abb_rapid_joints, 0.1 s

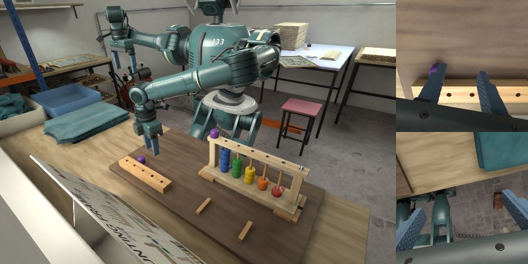R joints 121 82 -89 131 -66 110 -127, 286 -321 282, 0 0 -100, 0 -100 0, 110. L joints 98 13 -110 86 -80 73 57, 469 19 87, -1 0 -100, 22 98 0, 44. Torso joints 332. Base. Camera 848 534 530, -66 -53 -52, -61 79 -3
T_ROB_R: MoveAbsJ [120.6,81.9,-89.5,130.8,-65.6,110.0,-126.8], vmax, fine, tool0;
T_ROB_R: g_MoveTo 110.0;
T_ROB_L: MoveAbsJ [97.7,13.2,-109.8,85.9,-80.4,73.0,57.2], vmax, fine, tool0;
T_ROB_L: g_MoveTo 44.2;
Set_torso [332.3];
Set_base [0.0,0.0,0.0];

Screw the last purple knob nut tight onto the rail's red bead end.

T_ROB_L: MoveAbsJ [94.7,6.1,-110.3,76.4,-80.5,72.3,64.2], vmax, fine, tool0;
Set_base [0.0,-0.1,0.0];
